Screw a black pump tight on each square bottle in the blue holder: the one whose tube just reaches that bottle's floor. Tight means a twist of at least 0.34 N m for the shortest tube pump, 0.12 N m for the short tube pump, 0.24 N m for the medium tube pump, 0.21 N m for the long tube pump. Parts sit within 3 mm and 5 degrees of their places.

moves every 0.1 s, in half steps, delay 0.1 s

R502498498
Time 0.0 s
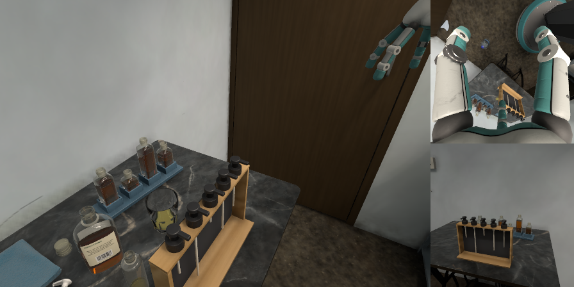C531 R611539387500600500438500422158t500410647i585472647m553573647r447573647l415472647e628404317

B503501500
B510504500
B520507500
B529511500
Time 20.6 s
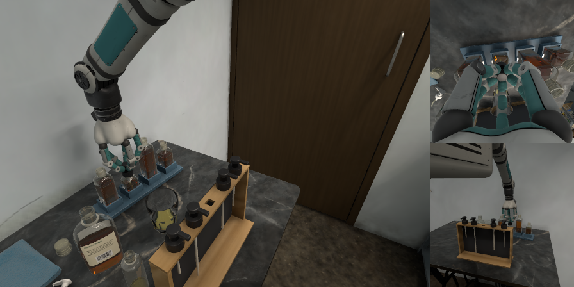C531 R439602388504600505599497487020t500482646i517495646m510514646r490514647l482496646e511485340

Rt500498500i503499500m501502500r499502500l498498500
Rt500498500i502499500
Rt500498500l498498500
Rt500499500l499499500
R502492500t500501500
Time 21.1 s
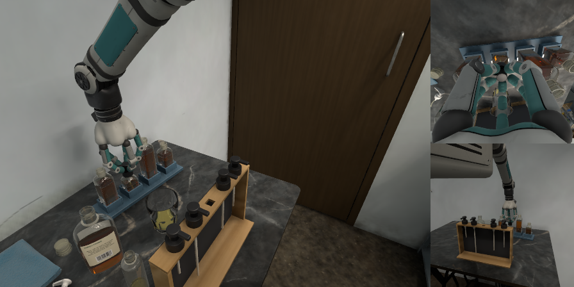C531 R439603388504600505599496487024t500479646i519494646m511516646r489516647l480494646e511485340

R502476500500496500500
R502462500500490500500t500501500m501501500r499500500
R502458500500488500500r499501500
R504466500500480500500t500499500
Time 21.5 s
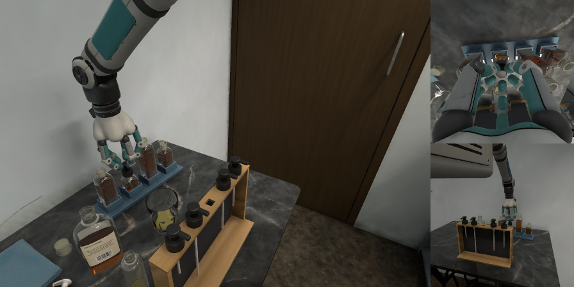C531 R438599388504600505600496491024t500480646i519494646m511516646r489516647l480494646e511481340

R504478500498456498500i501500500r499501500
R504490500498432496500
R502494502496412494500t500499500
R502496500496400494500m501501500l500500501
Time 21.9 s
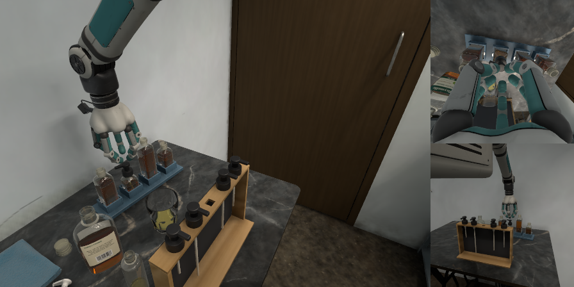C531 R439594388504600506595495530026t500479646i520494646m512517646r488517647l480494646e511477340

R504498500496396494500
R504498500496396496500
R502498500496396496500
R502498502496396494500
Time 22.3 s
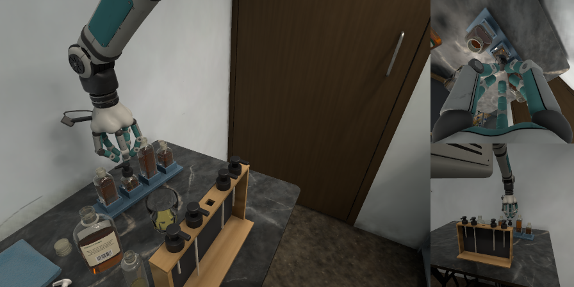C531 R439594388504600505555493583027t500479646i520494646m513517646r488517647l480494647e511477340

R504498500496394494500
R504498500496394494500
R502496500496396494500
R502498500496396494500
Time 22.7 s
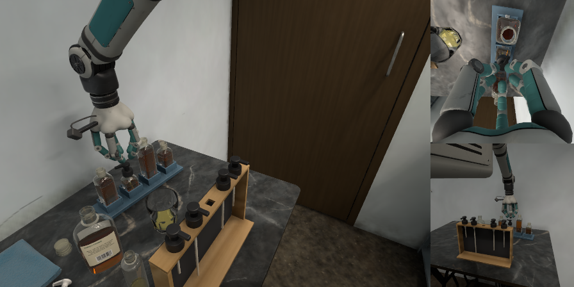C531 R439594388504600505480496598027t500479646i520494646m513518646r488517647l480494647e511477340

R502498500496396496500
R504498500496396496500
R504496500496396494500
R504496500496396494500
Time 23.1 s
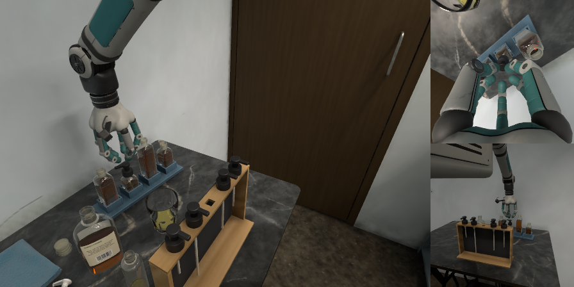C531 R438594388504600505417500556027t500479646i520494646m513518646r488517647l480494647e511477340

R502498500496394494500
R502498500498394494500
R504498500498396494500
R504496500496396494500
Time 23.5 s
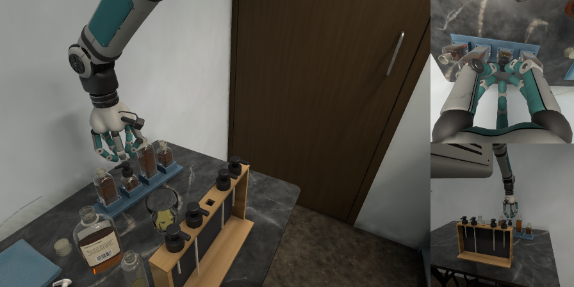C531 R438594388504600505402505482027t500478646i520494646m513518646r488517647l480494647e511477340

R504498500496396494500
R502498500496396496500
R502498500496396496500
R504498502496398494500
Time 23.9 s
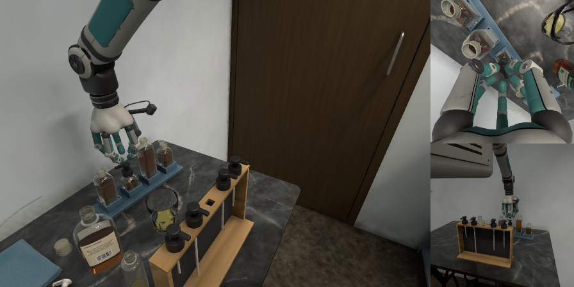C531 R438594388504600506451507413027t500478646i520494646m513518646r488517647l480494647e511476340

R504498500496408494500
R502498500498422496500
R502496500498444498500
R504496500498468498500
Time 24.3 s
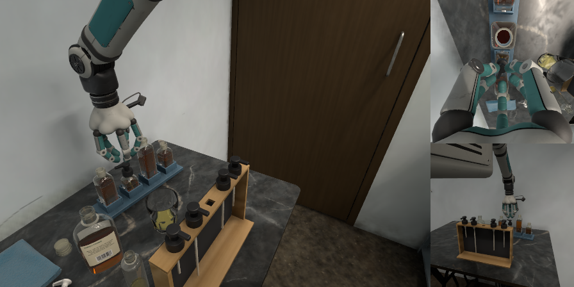C531 R438594388504600505507505400027t500478646i520494646m513518646r488517647l480494647e511477340

R504498500500486500500
hold
hold
hold
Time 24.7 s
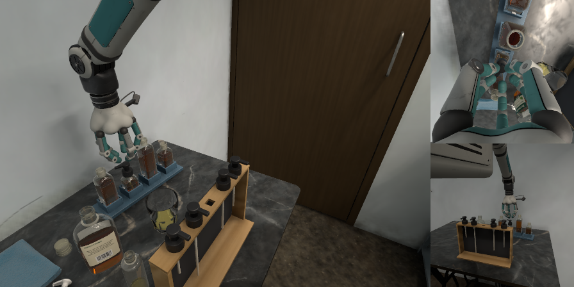C531 R438594388504600506522505403027t500478646i520494646m513518646r488517647l480494647e511476340

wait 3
R502500500
R502506500
R504516500
R504522502
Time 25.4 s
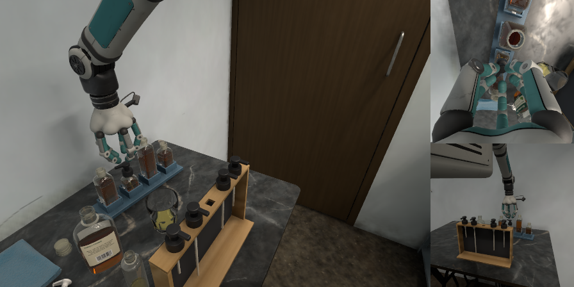C531 R438595388504600506522505403027t500478646i520494646m513518646r488517647l480494647e511478340

R504526502
R502524500
R502518500
R504510500t500501500i499500500m499499500r501498500l502501500
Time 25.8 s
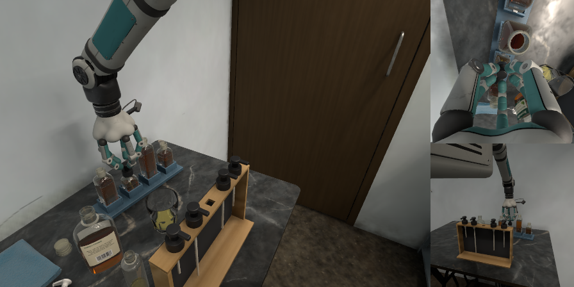C531 R438601388504600505522504403027t500478646i520494646m513518646r488517647l480494647e510484340

R504504500t500504500i496501500m497496500r503496500l505502500
Rl506502500
R502498500t500504500i496501500m497496500r500500499l506502499
Rt500504500i496501500m497496500r499501499l500500499
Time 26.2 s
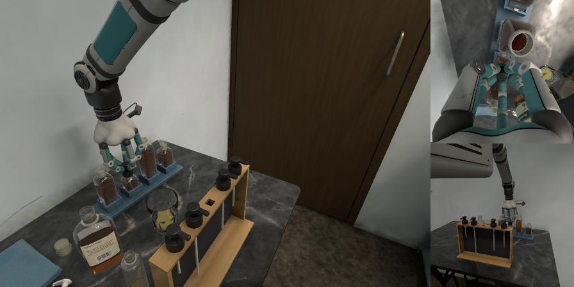C531 R438602388504600506522505403021t500482646i517494646m511515647r489516647l483495648e510484340

Rt500505500i496501500m499500500
Rt500501499i498501499m498497498r502496499l506502498
Rt500504497i494502496m495493495r505492496l512504495
Rt500505496i493502495m494491494r506490495l513504494
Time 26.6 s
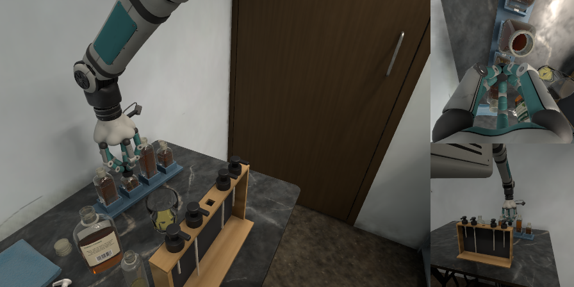C531 R438602388504600506522505403020t500484647i515495647m510514647r489516647l483495647e510484340

Rr505492496l511504494
hold
hold
R504498500500520500500i492502496
R504498500502542502500
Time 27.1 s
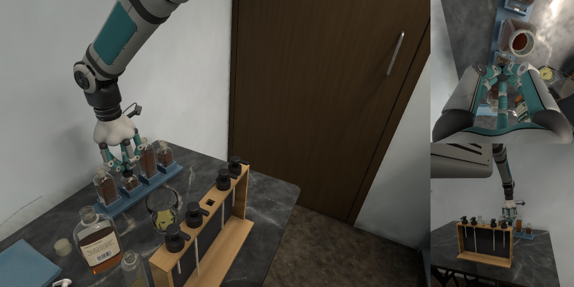C531 R438602388504600505517505402018t500484646i515495646m510513646r491515646l485495647e510485340

R504500500502566504500i492503496m494492495r503492496l511504494
R504500500502584506500t500506497m494491495r504491496l512504494
R506500500504596506500i491504495m493491494r504491495l513505493
R506500498504600504500t500507496i490504494m492490493r505490494
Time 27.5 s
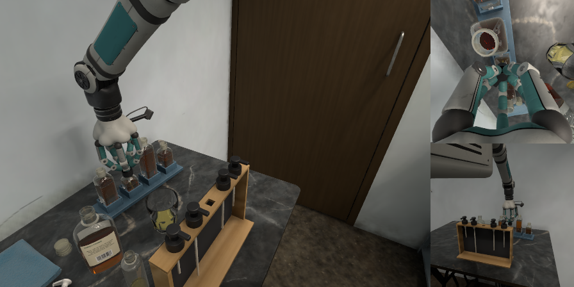C531 R438602388503600506460506409017t500484646i515495646m510513646r491515646l485495647e510484340

R504500498504602504500
R504500498504604506500m493490494
R504500498504604506500
R504500498502604506500
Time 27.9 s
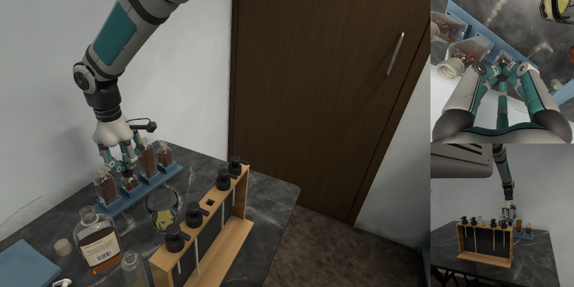C531 R438602388504600506408506462017t500484646i514495645m510513646r491515646l484495647e510485340

R504500498502604506500
R504500498504604506500
R504500498504604506500
R504500500504604506500i491503496r505489494l514504492
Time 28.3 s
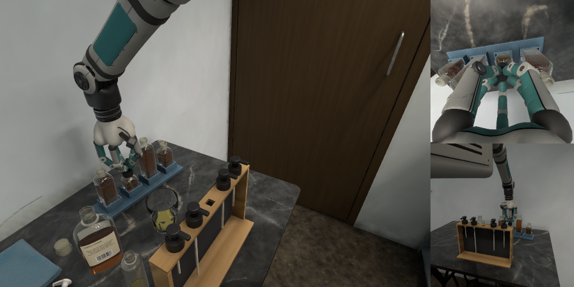C531 R438602387504600505407502538017t500485645i514495645m510513646r490515646l484495647e510485340

R502500500504604506500
R502500500504604506500
R502500500504602506500
R502500500504598506500
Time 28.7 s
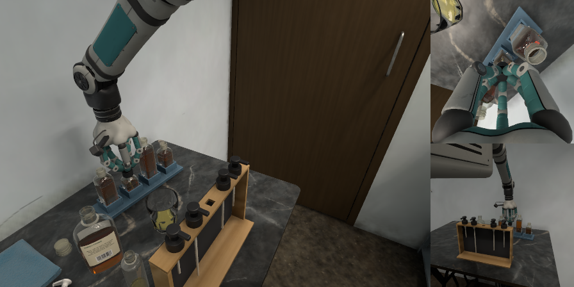C531 R438602387504600505460497591017t500485645i514495645m510513646r490515646l484495647e510485340

R502500500504592506500
R502500500504578504500
R502500500502560504500t500506497r505488493
R502500500502536502500
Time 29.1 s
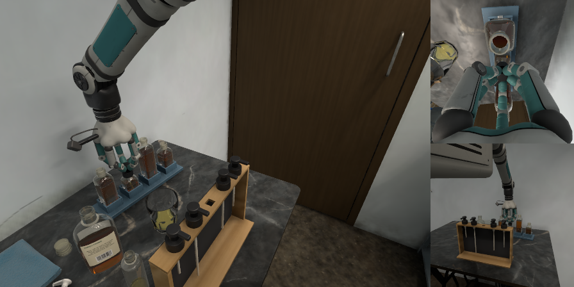C531 R438603387504600505516494598017t500485645i514495645m510513646r490515646l485495647e510486340

hold
hold
R504500500500508502500
R504500500500516502500t500512493i483505489m487482486r510480486l523507485
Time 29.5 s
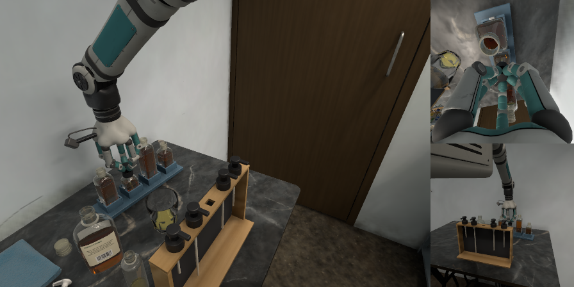C531 R438603387504600505525494597017t500485645i514495645m510513646r490515646l485495647e510486340

R502502500502526502500t500520487i472509479m481473476r517472476l533511474
R502502500502536502500t500522485i469510475m479471472r519469472l536512470
R502502500502542502500l536512470
R502502500502544502500
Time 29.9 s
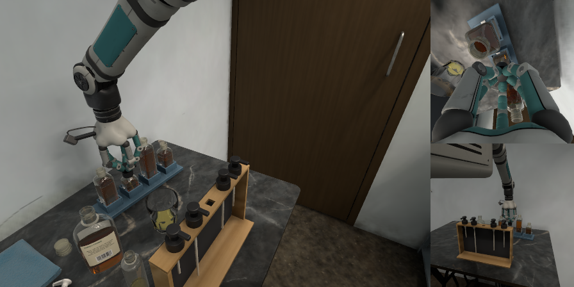C531 R438603387504600505548494587015t500486644i513495645m509512646r491514646l485495646e510486340

R504502500502542502500i470510476
R504502500502542502500
R502502502502544504500
R502502502502544504500i471512476m476473472r515468472l536509470
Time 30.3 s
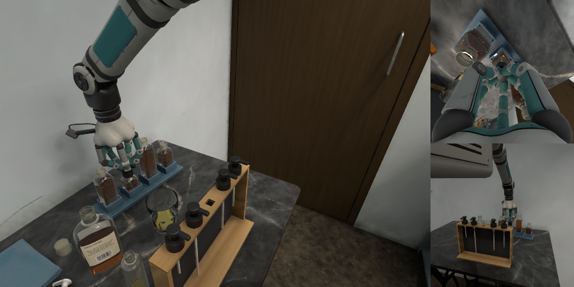C531 R438603387504600505574494567015t500486644i513493645m512511646r494515645l485498646e510486340

R502500502502544502500i471513476r513467473l536507471
R502500502502544502500i471514476r511466473l536505471
R502500502504544502500i471515476m474475472r510466473l537503471
R502500502504544502500i472517476m473476472r508465473l538502471
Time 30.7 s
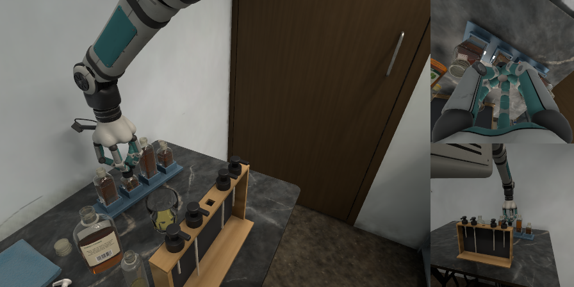C531 R438603387504600505589494544015t500486644i513492645m513509646r497516645l485499646e510487340

R502500502502544502500m472477472l538500471
R504500504502546504500i473519476r506464473l537499471
R504500504502546504500t501521486i473520476m471478473r504463473l538497471
R504500504502544502500
